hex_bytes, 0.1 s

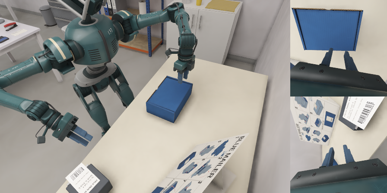R -265 607 376, 76 59 -27, -63 77 -9, 30. L 154 599 710, 0 100 0, 68 0 74, 36. Base. Camera 762, -4 71 70, 100 6 0

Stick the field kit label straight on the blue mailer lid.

85186F7CC89486A8ADBAD800800800800800800ABB800800800
